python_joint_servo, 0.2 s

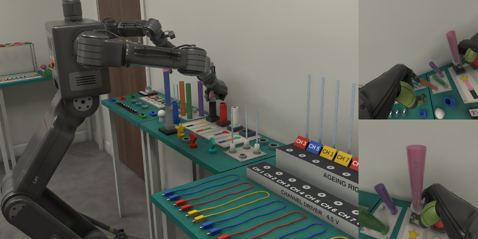R joints 79 10 -103 69 52 -30 93, 596 114 863, -4 57 -82, 100 6 -1, 18, tips 15 24 124, 16 70 125, 6 43 73, -10 40 65, -21 39 59. L joints 88 56 -86 123 54 -92 88, 473 239 985, 0 0 -100, -92 -39 0, 20, tips 15 -22 124, 15 -72 125, 6 -43 74, -10 -40 66, -21 -39 59. Torso joints 415. Base. Camera -184 -1518 1352, 34 89 -31, 93 -37 -6
right.servo_j([1.379, 0.168, -1.803, 1.211, 0.907, -0.516, 1.623])
right.gripper.move(0.018)
right.move_thumb(0.015, 0.024, 0.124)
right.move_index(0.016, 0.070, 0.125)
right.move_middle(0.006, 0.043, 0.073)
right.move_ring(-0.010, 0.040, 0.065)
right.move_little(-0.021, 0.039, 0.059)
left.servo_j([1.534, 0.982, -1.494, 2.141, 0.934, -1.600, 1.531])
left.gripper.move(0.020)
left.move_thumb(0.015, -0.022, 0.124)
left.move_index(0.015, -0.072, 0.125)
left.move_middle(0.006, -0.043, 0.074)
left.move_ring(-0.010, -0.040, 0.066)
left.move_little(-0.021, -0.039, 0.059)
torso.move(0.415)
base.move(0.000, 0.000, 0.000)

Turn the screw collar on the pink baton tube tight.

right.servo_j([1.324, 0.140, -1.733, 1.299, 0.579, -0.800, 2.036])
right.gripper.move(0.002)
right.move_thumb(0.016, 0.036, 0.121)
right.move_index(0.017, 0.057, 0.122)
right.move_middle(0.007, 0.043, 0.070)
right.move_ring(-0.010, 0.040, 0.062)
right.move_little(-0.020, 0.039, 0.057)
left.servo_j([1.535, 0.982, -1.494, 2.140, 0.935, -1.600, 1.530])
left.gripper.move(0.021)
left.move_thumb(0.015, -0.023, 0.124)
left.move_index(0.015, -0.071, 0.125)
left.move_middle(0.006, -0.044, 0.074)
